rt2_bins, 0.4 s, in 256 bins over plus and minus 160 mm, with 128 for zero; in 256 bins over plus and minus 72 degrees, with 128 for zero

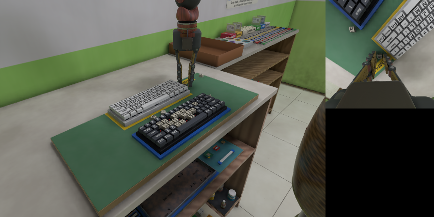R 582 169 47, 0 0 -100, 57 82 0, 22. Camera 45 595 364, 72 -43 -54, -53 -85 -3

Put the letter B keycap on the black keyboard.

0 128 128 126 128 128 128 213
